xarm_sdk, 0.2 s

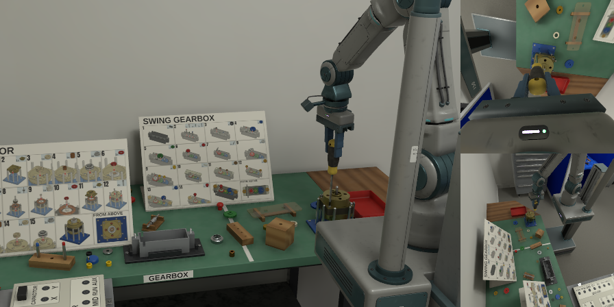R 412 82 267, 2 -6 -100, 97 24 0, 31. Base. Camera -1018 715 846, 91 -21 -36, -22 -97 2
arm.set_servo_cartesian([412.2, 82.3, 267.0, 179.9, 3.3, 103.6])
arm.set_gripper_position(241)
base.move(0.0, 0.0, 0.0)

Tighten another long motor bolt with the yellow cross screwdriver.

arm.set_servo_cartesian([412.5, 82.4, 265.0, 179.9, 3.3, 73.6])
arm.set_gripper_position(169)
